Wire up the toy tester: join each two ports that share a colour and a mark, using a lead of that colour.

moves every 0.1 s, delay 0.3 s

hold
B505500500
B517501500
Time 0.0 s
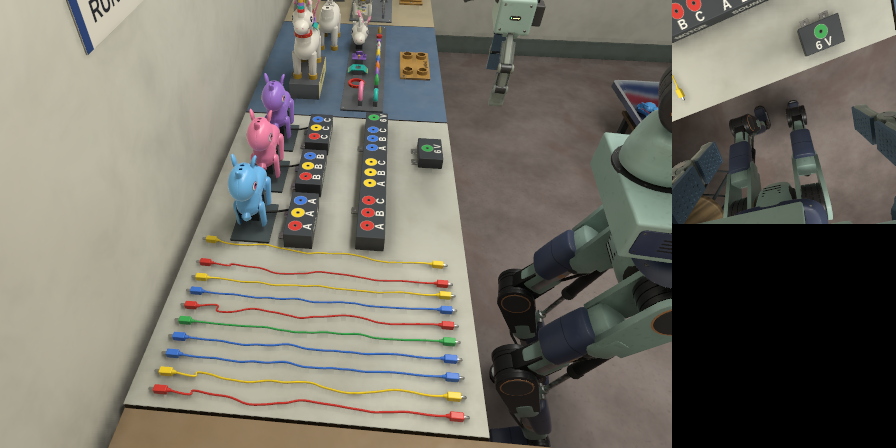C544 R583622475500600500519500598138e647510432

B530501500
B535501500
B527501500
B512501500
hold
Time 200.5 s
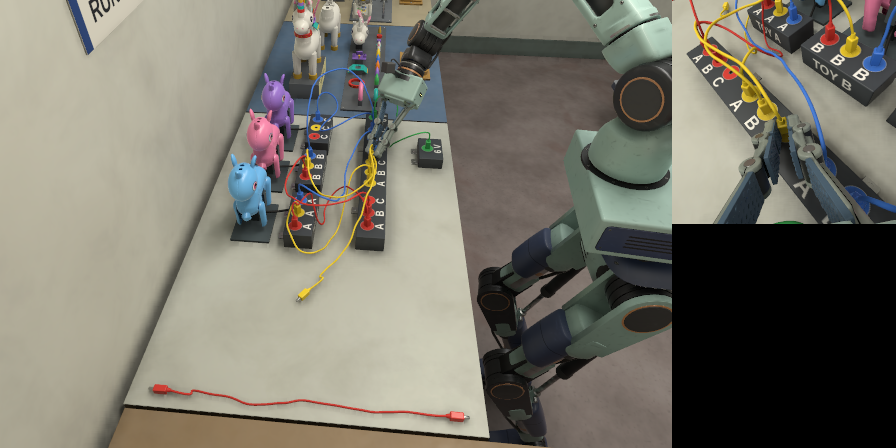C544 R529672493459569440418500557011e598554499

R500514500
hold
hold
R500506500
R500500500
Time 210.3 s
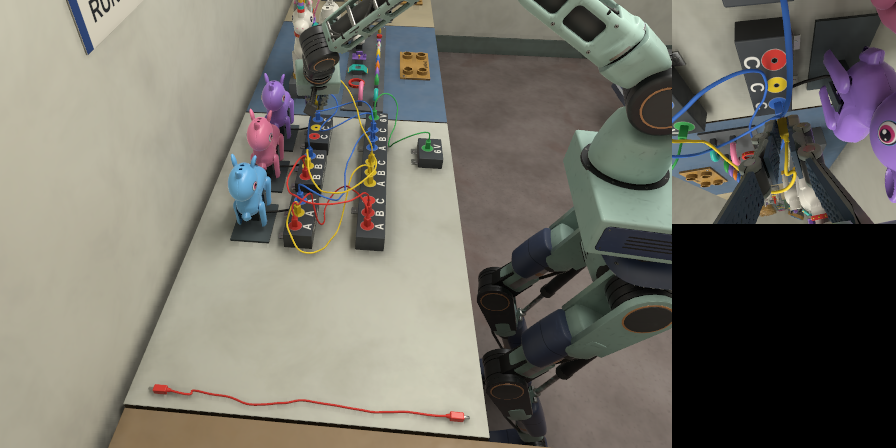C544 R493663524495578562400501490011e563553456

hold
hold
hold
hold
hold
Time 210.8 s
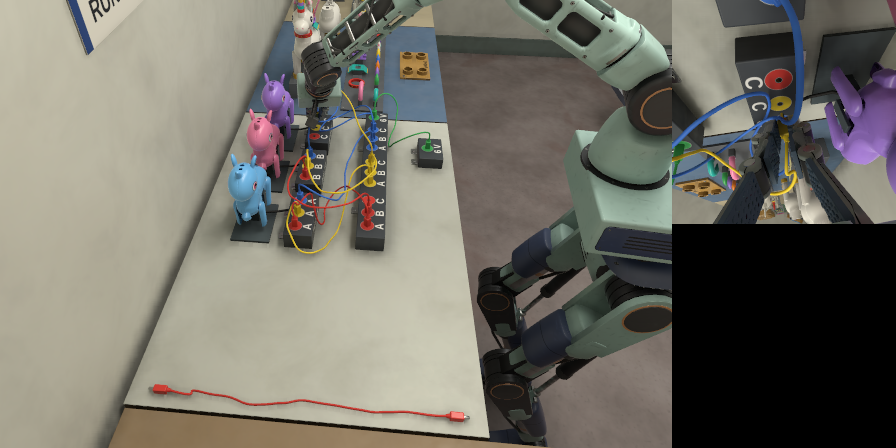C544 R493668524494578562401501490011e561557456

R500503498
R499506497
R499507498501500499500
R500506500
R501506500500500500500
R500505500
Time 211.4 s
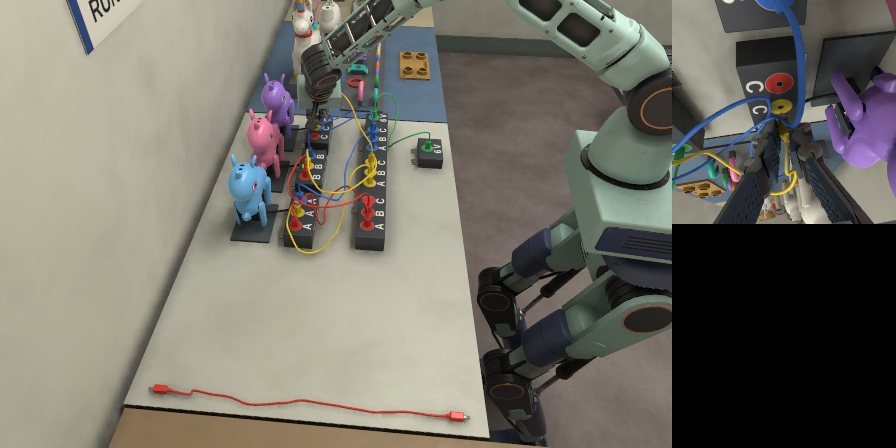C544 R493669523494578562401501490011e560558456

R500504500
hold
hold
R500509500
R500516500
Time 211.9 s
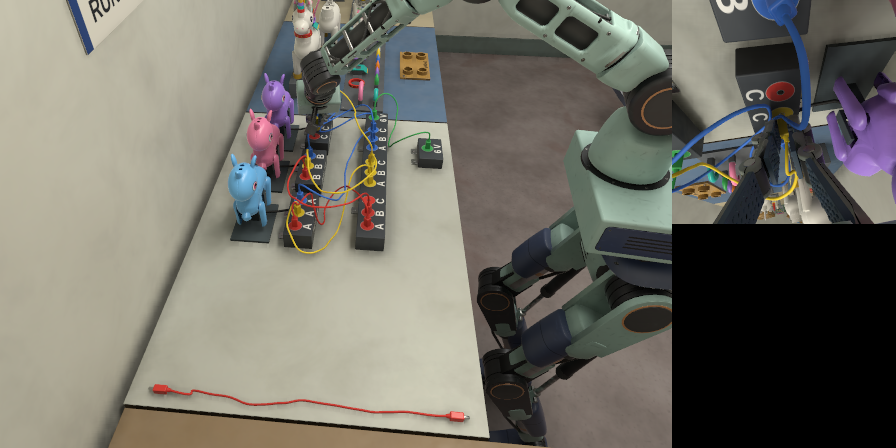C544 R493672523494578563401501490011e559560456

R500519500
R500522500
R500519500
hold
hold
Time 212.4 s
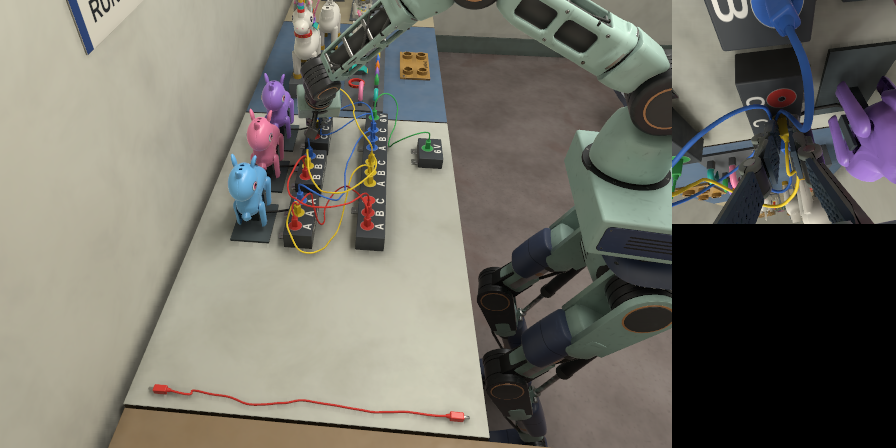C544 R493674523494577564400501490011e558562455

hold
R500509500
R500501500
R500499500
R500499500
hold
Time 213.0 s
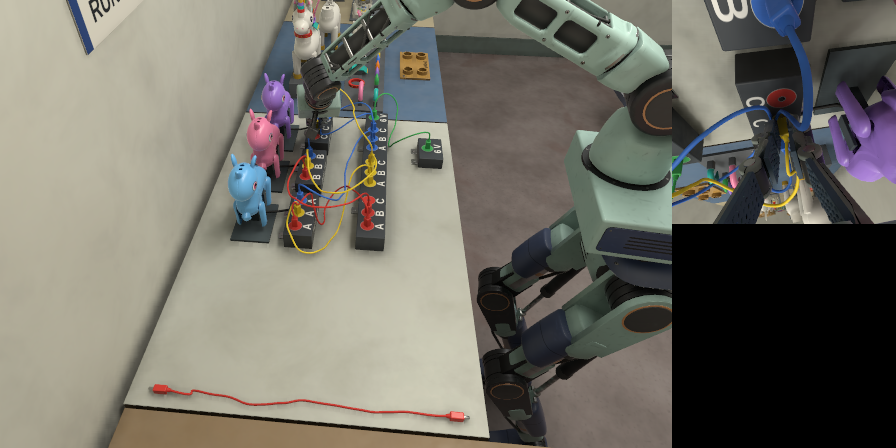C544 R493674523494577563400501490011e558562455

hold
R500499500500500500515
hold
hold
hold
hold
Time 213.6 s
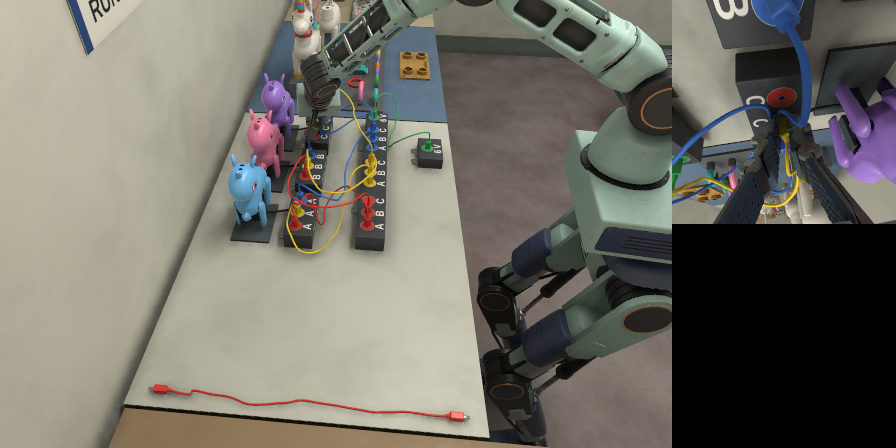C544 R493673523494578562401501490018e559561456

hold
hold
hold
R501489491
R503477482500501500500
R505464471499503500500
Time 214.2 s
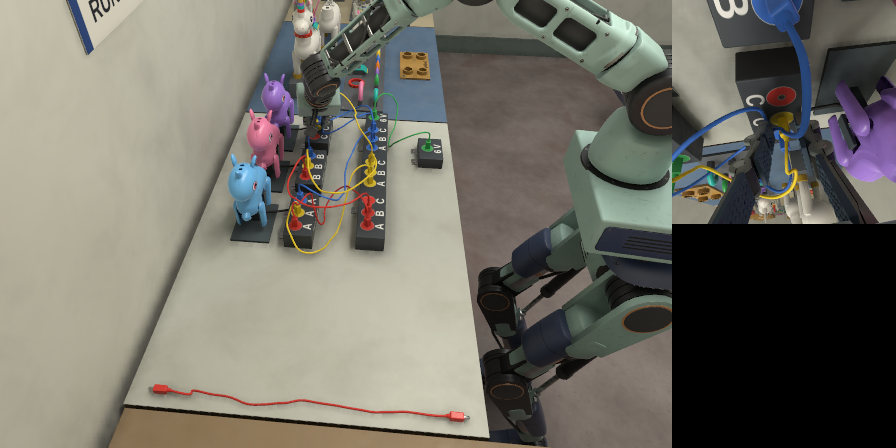C544 R493673523494578562401501490026e559561456

R508460464498506500508
R512460456496512500500
R516465451495516499500
R518473447494519499500
R520480444495521500500
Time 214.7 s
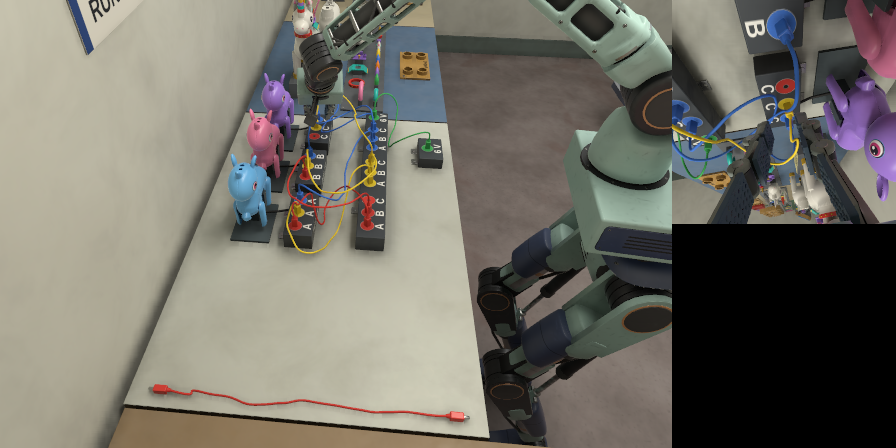C544 R495657509498579561400500496033e564549450

R520486442496521500500
R519490441496520500500
R519492440497519500500
R519494440498519500500
R519496440498519500500
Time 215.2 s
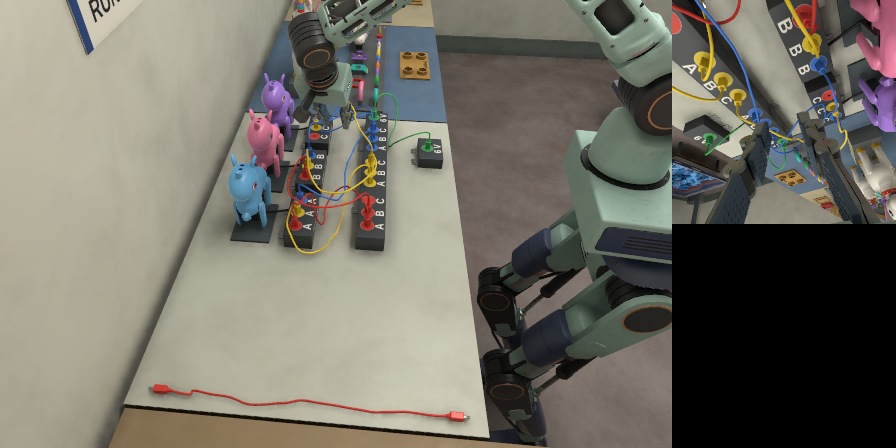C544 R505645479517584551405500531034e569541440

R519498441498519500500
R518499440499519500500
R518499439499518500500
R518500440499517500500
R518501440499518500500
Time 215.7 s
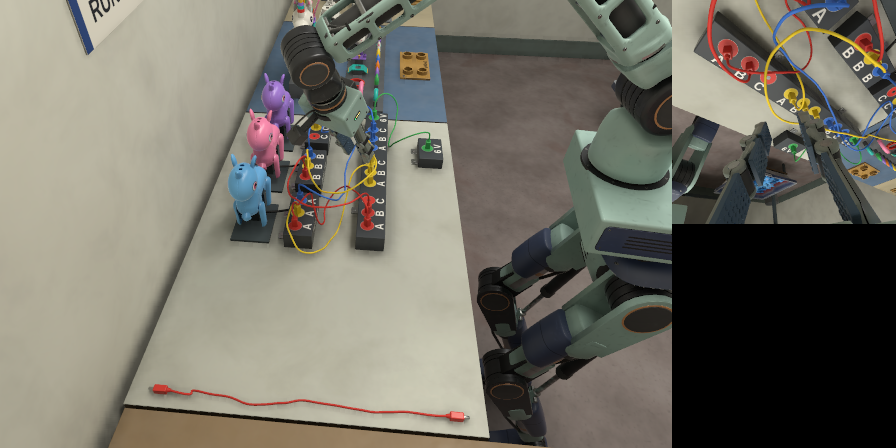C544 R516642443533586539424500565034e570539427

R518503440500518499500
R518504440500517499500
R517505441500516499500
R518506441500516499500
R518508441500516498500
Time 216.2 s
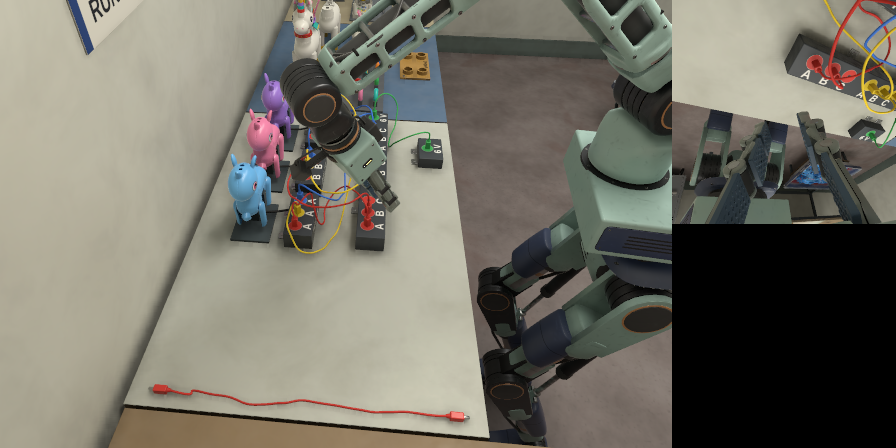C544 R525643413543586528446500584034e570541418

R518510441500516497500
R517513442500516497500
R517516442500515496500
R517519443500515495500
R517523444500514493500
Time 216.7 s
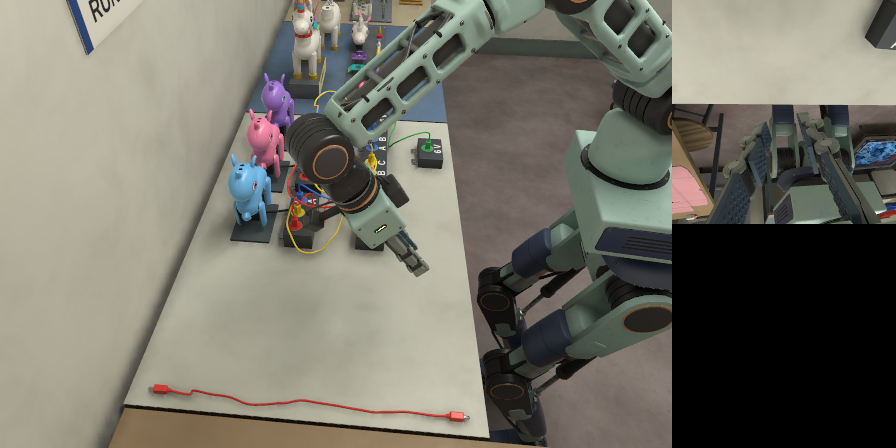C544 R535647381552584515474499597034e568546407

R516528447500513492500
R515534450499512492500
R512537458499510492500
R509537468499507493500
R506534480498505495500
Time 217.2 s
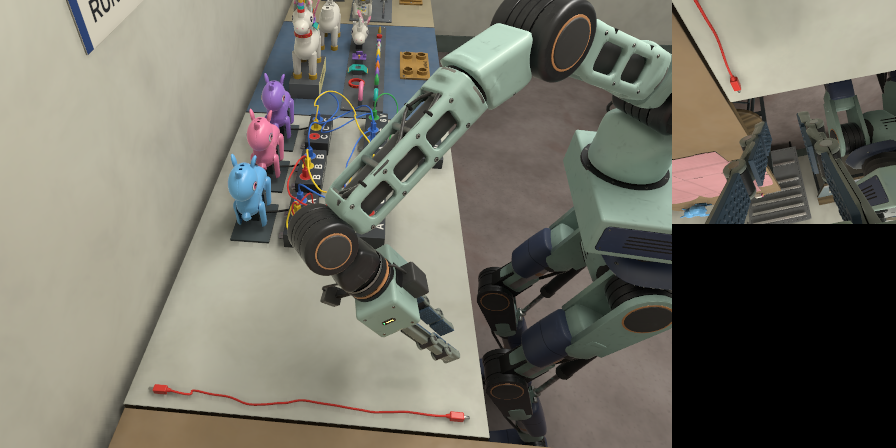C544 R544659350564577501500499600034e563561395

R503527490
R500515497499501500500
hold
R499500500
hold
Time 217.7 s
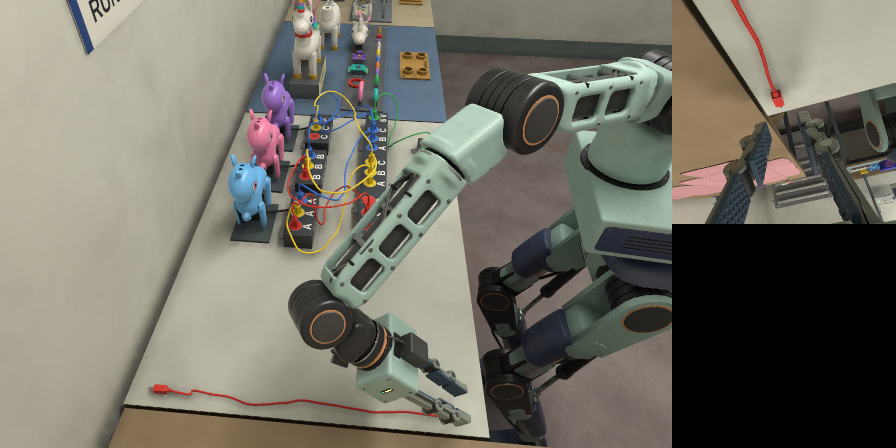C544 R548676337571570494509500600034e559583388

R500501500500500500494
R499507501
R498514502500500500492
R498517501
R499515500
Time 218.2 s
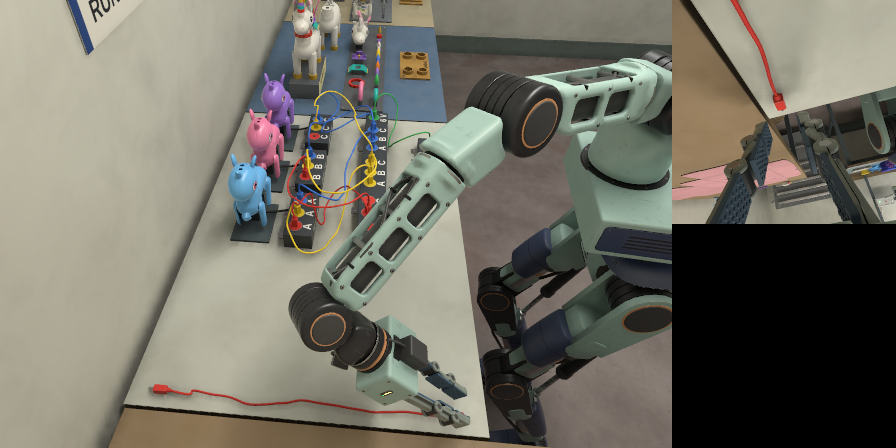C544 R548677337571570493510500600029e559583388

R500510500
R500506500
hold
hold
R500503500500500501490
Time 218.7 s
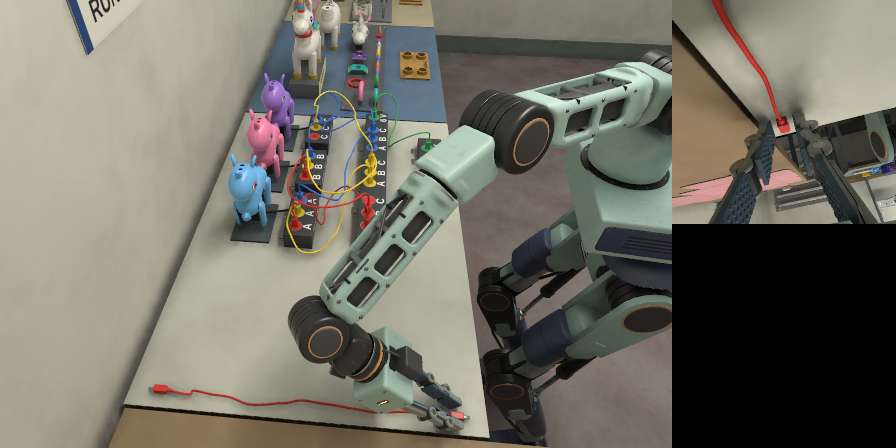C544 R547684337571570493509500600025e558590387

R500503500500500501490
R500503500500500500490
R500502499500500500484
hold
hold
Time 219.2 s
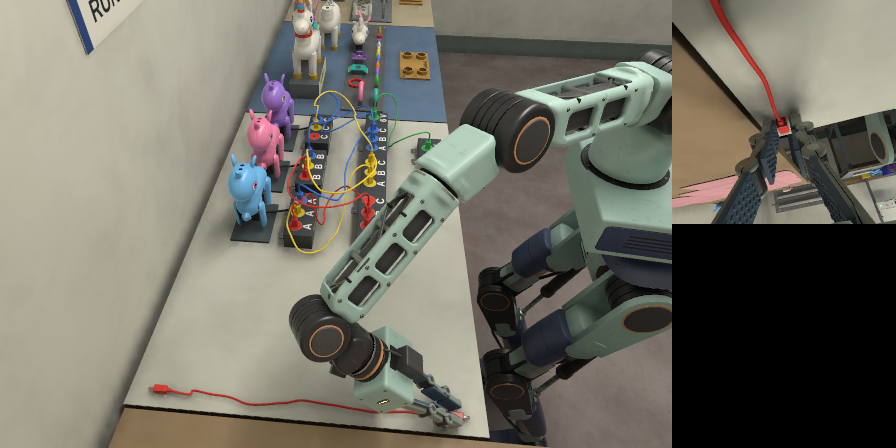C544 R547684337571571493509500600015e558590387

hold
hold
hold
hold
hold
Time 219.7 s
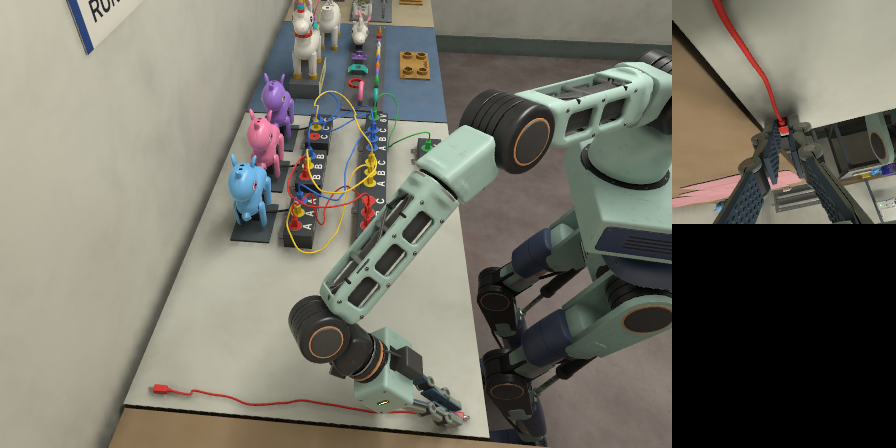C544 R547684337571570493509500600012e558590387

hold
R501489502500499501500
R501474506500497502500
R502459515500493505500
R504452525500489507500
R506451533500486509500
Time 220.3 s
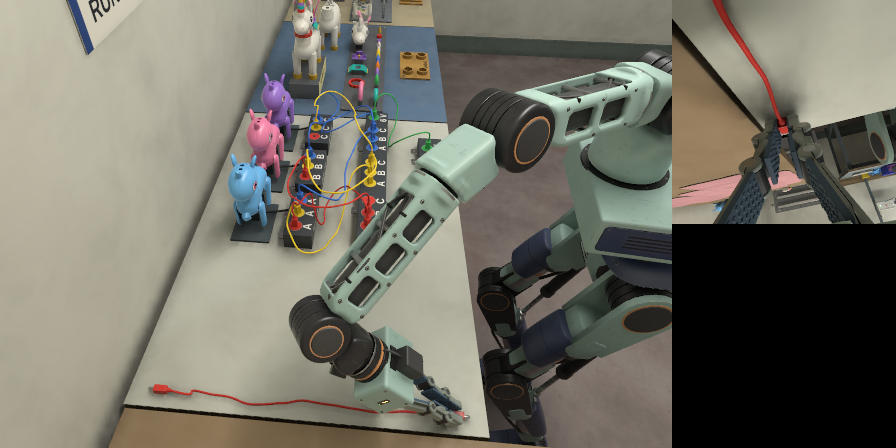C544 R547683338570571494509500600011e558588387

R507453540500484510500
R507459544500483511500
R507464548499482511500
R508469553498481511500
R508474556497481511500
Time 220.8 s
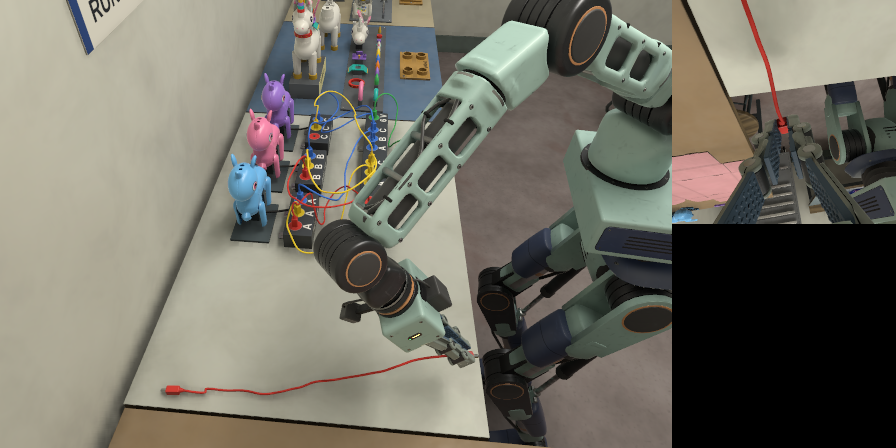C544 R550658352559581506488501599011e567555394

R508480558496482510500
R508484560496483510500
R506489560495483509500
R505492562494483509500
R503495561494484508500
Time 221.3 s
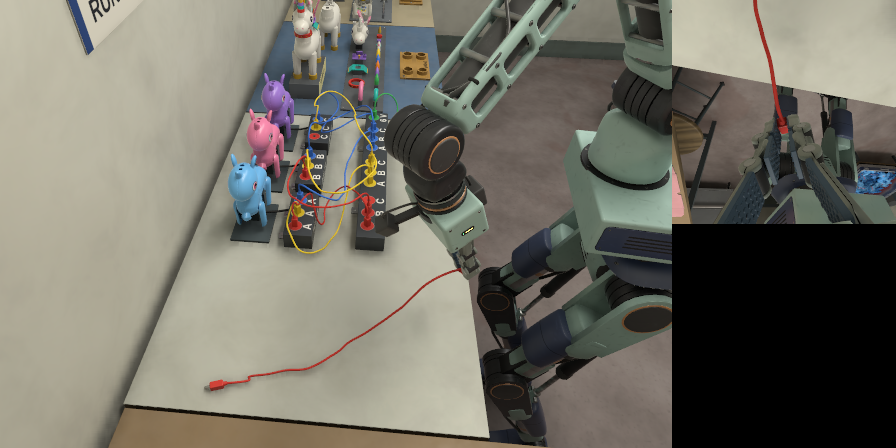C544 R554643381536592517456501590011e588527410

R501497562494484508500
R497499562493484508500
R492500562492484508500
R483502558491484508500
R474503553490484507500
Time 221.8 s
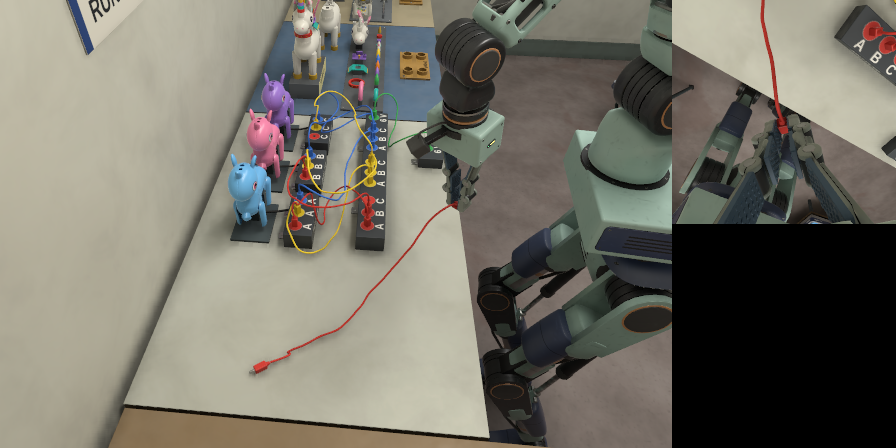C544 R557639414514598513430501572011e611514426

R463505546487485508500
R456506538484487510500
R457509531478490512500
R462513523473492513500
R469521517471495514500
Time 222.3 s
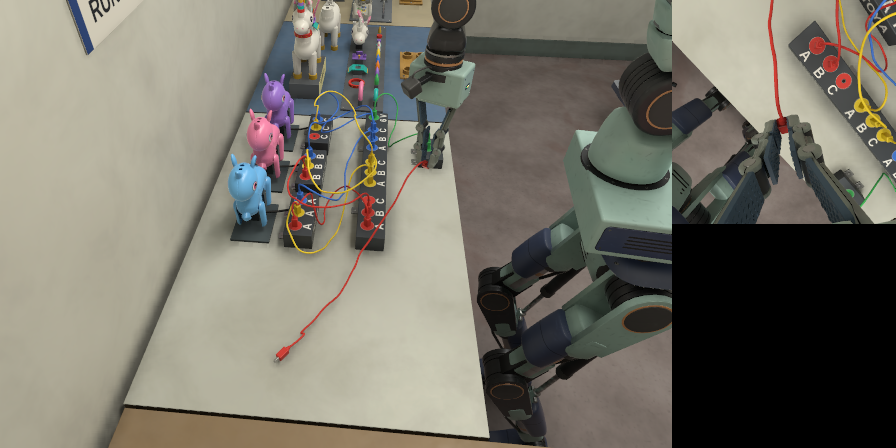C544 R546640444499600493413502549011e613513436

R476529513471497513500
R484538508477498510500
R490544504484499507500
R495539500492500504500
R499528498497500502500
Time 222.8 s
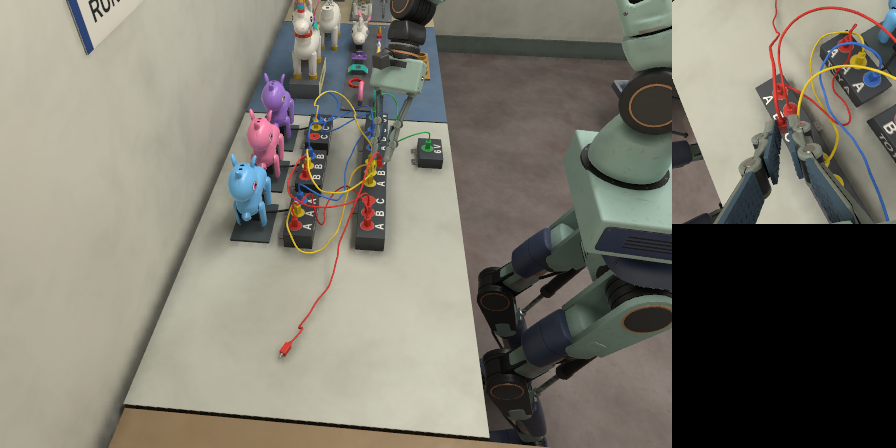C544 R527650457481582447407502536011e593528465

R500514498
hold
R500500499
hold
hold
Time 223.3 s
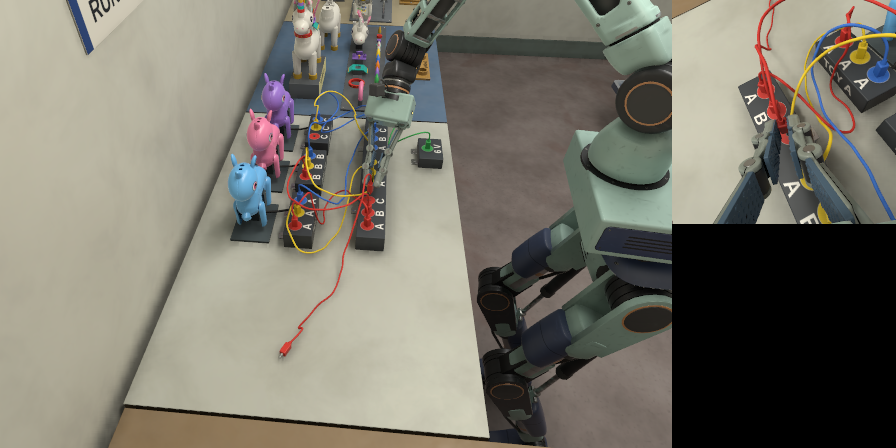C544 R525667459476571434406500535011e586544482

R500500500
R500503500499500500500
R500508500497500501500
R499510500497500502500
R500508500498500501500
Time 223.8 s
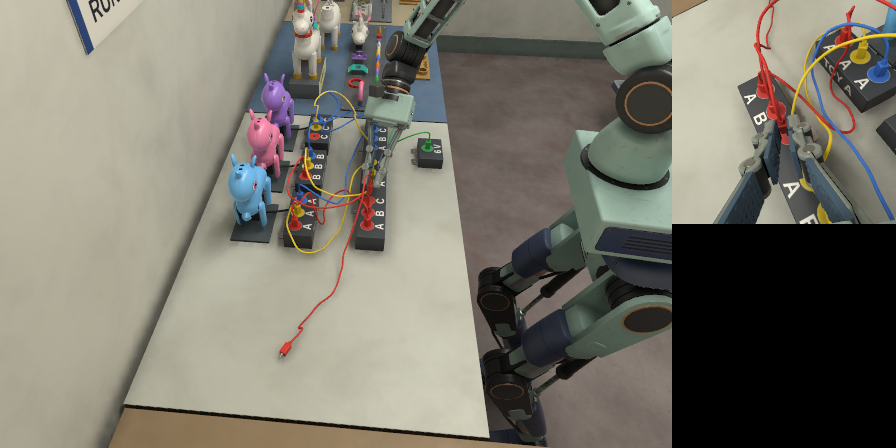C544 R525667458476572435406500535011e586544481

R500506499
R500505500
R500504500
hold
hold
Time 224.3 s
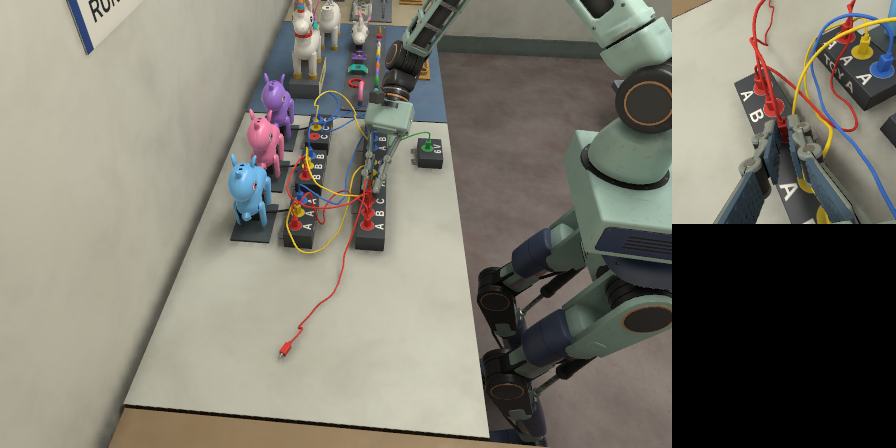C544 R524671458475569432406500535011e585549485

R500507500e495503498
R500511500
R500513500
R500514500
R500513500
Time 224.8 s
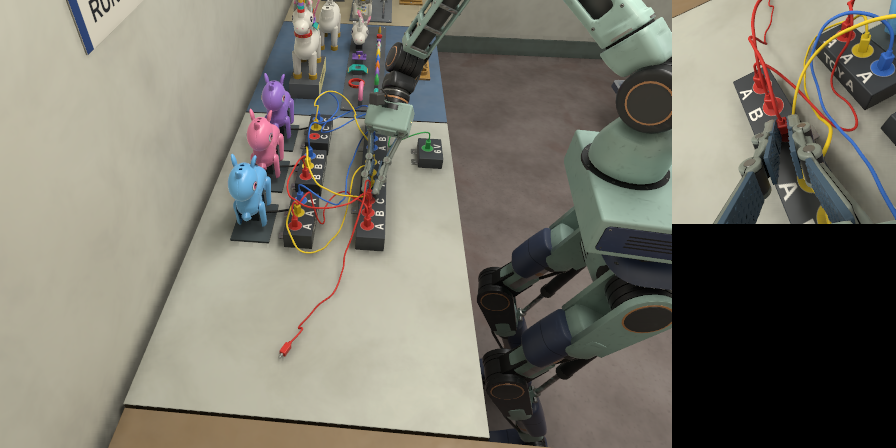C544 R524673458474568432406500535011e584550485

hold
hold
R500506500
R500500500
R500499500
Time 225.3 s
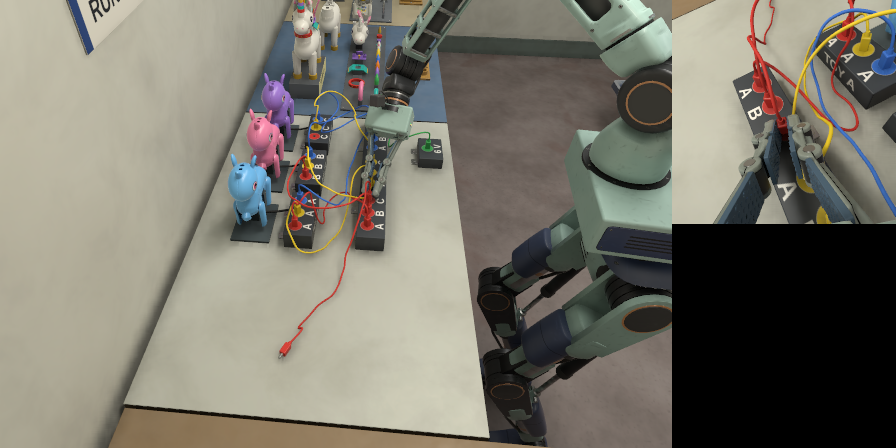C544 R525673458474567430406500535011e583552486

hold
hold
R500499500500500500515
hold
hold
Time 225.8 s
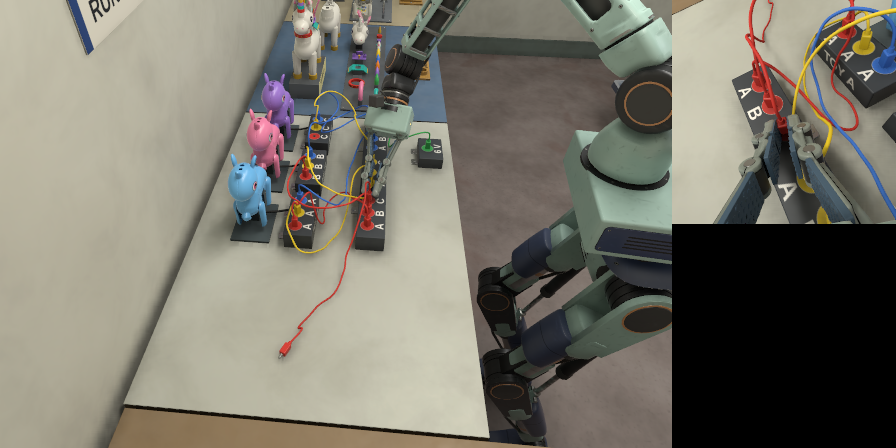C544 R524673458475569432406500535011e584550485

hold
hold
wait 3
R503491509
R506479517
R507463520
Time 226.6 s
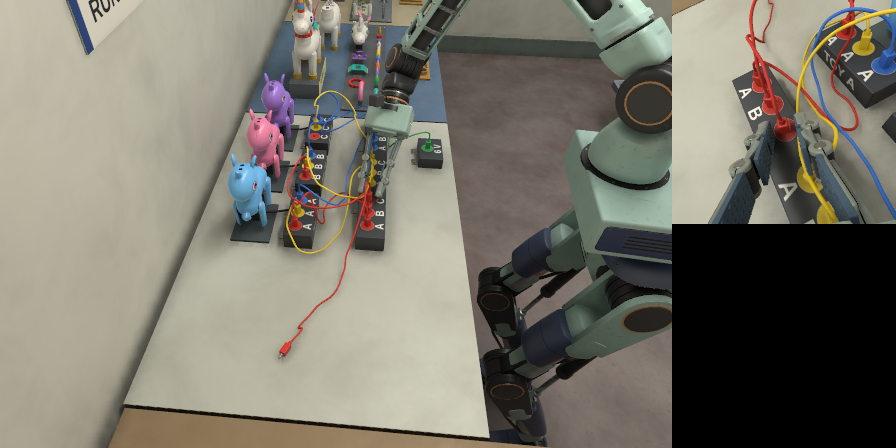C544 R524673458475569432406500535026e584550485

R505453513500501500508
R496452492
R486460468500502499500
R479471452500502499500
R477482446500502500500
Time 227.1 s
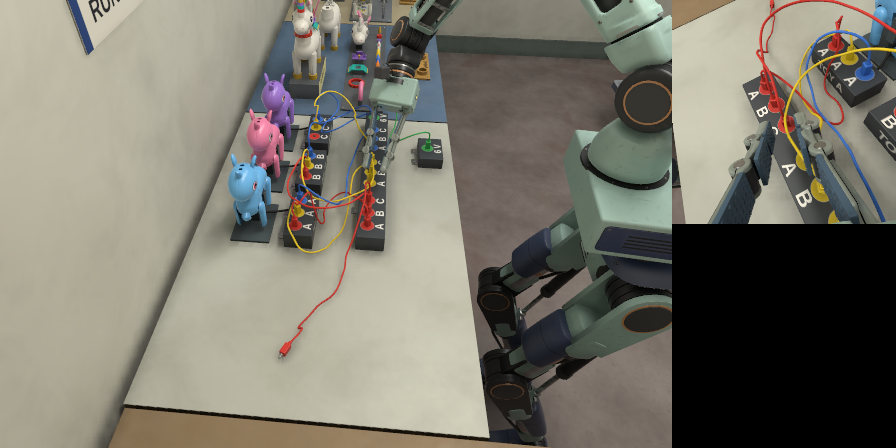C544 R527658466474569433407500536026e591541482

R475489444500502500500e493490473
R475493442500502500500e490493475
R475497442500503500500e490496478
R476499444e488500481
R475502443500502500500e485503482
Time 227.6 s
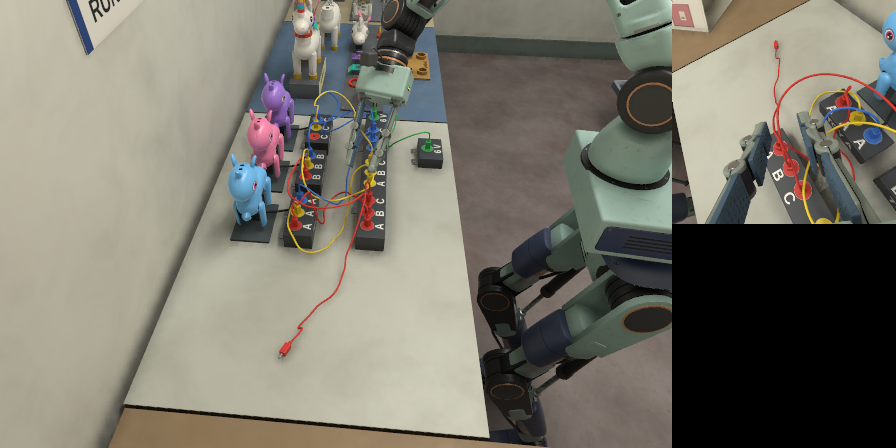C544 R516644441472570434408500539034e592530466

R475506444500503501500e483506482
R476510445500503501500
R476513445500503500500
R476519446
R477525448500502500500
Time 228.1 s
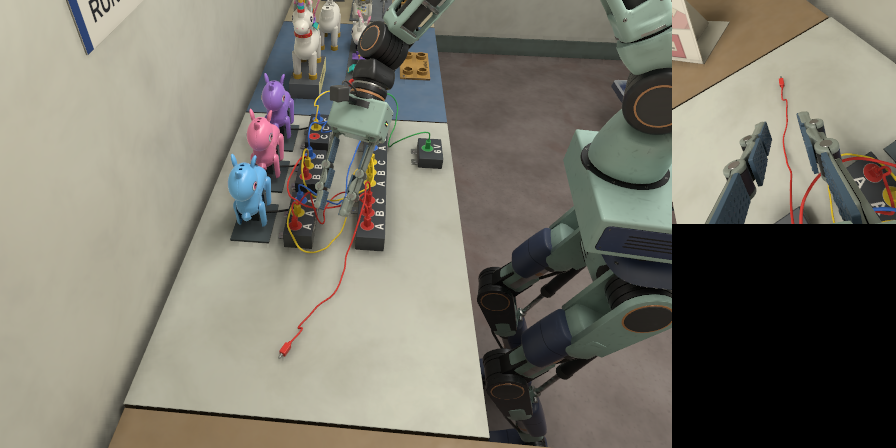C544 R502644410470571436410500543034e584530455

R479532453500503501500
R481538459500503501500
R485543468
R488542477
R493535487500501501500e481531501
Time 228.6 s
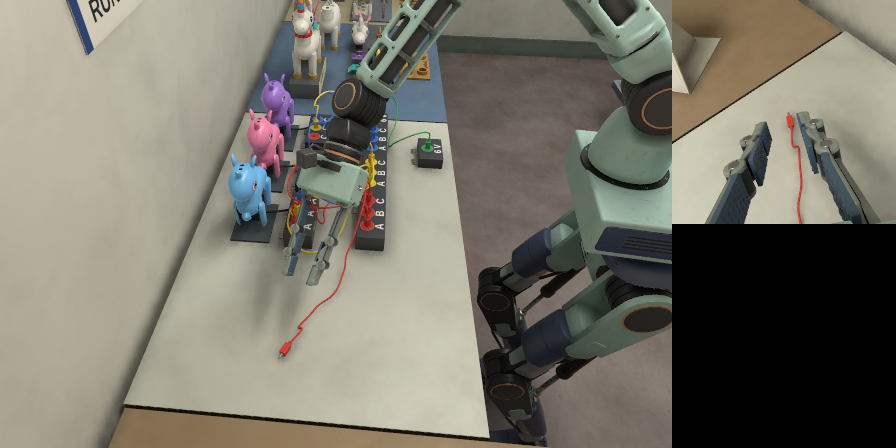C544 R490656381467571438412501547034e569542446

R497527496e488523504
R499515499e494514505
R499505501500501500500e498505504
Re500500502
hold
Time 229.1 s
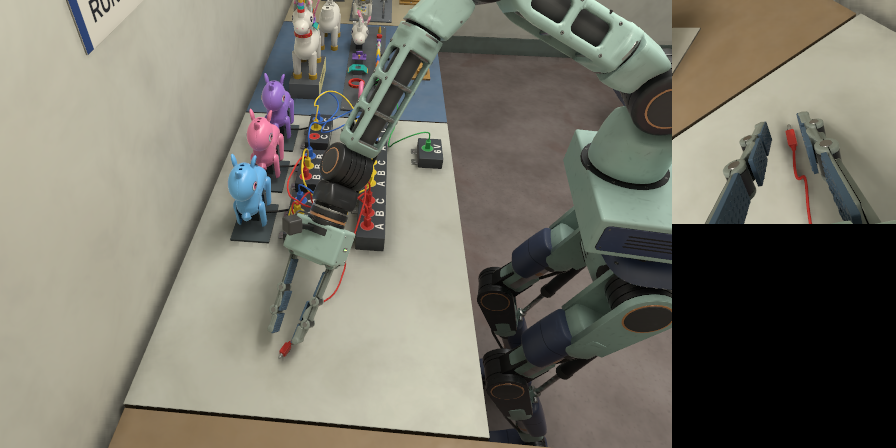C544 R485676369466571438412500548034e556559444

R499501500500500500494
R499507501
R498513501501500500491
R498516501
R500515500
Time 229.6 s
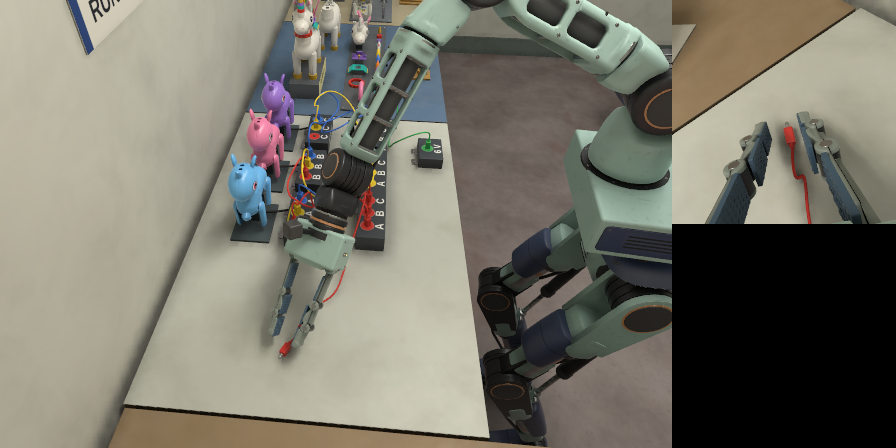C544 R484677370466571438413500549034e556561445

R500511501
R500506500
R500503500
hold
R500503500500500500490
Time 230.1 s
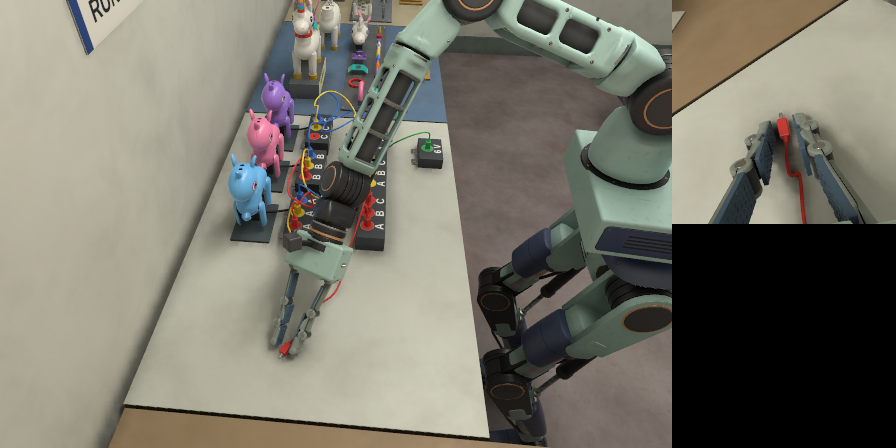C544 R484684370466571439413500549025e553567447

R500503500500500500490
R499503500501500500477
R499502501
hold
R499502501500501500500
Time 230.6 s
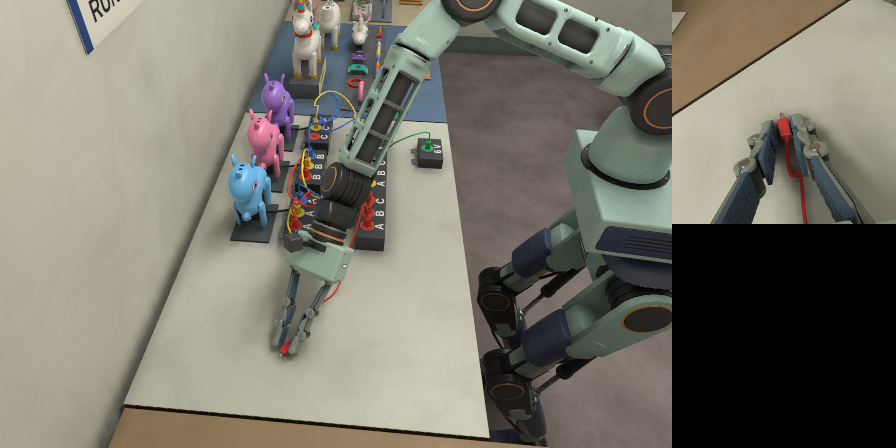C544 R484684370466571438413500549015e553568447

hold
hold
R500489504502499499500
R501474508503498499500
R504458517504495498500
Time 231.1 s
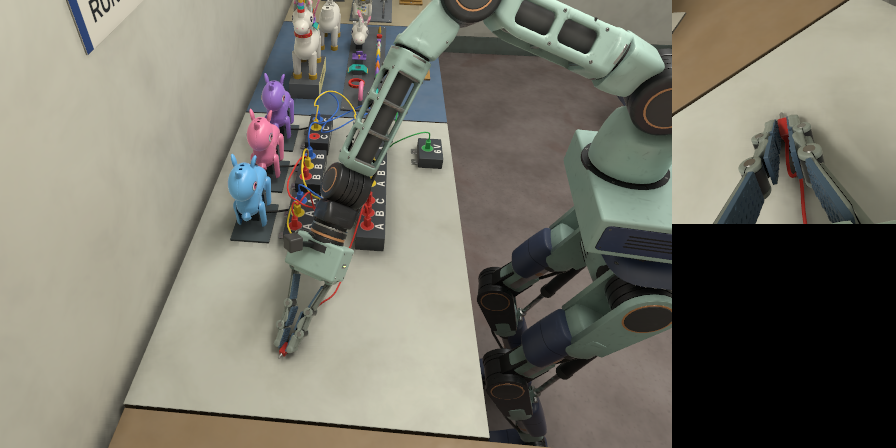C544 R484685370465571439413500549011e553568448

R506451528507493496500
R507450538509492495500
R508453544511491495500
R509458549512491495500
R510463551513492494500
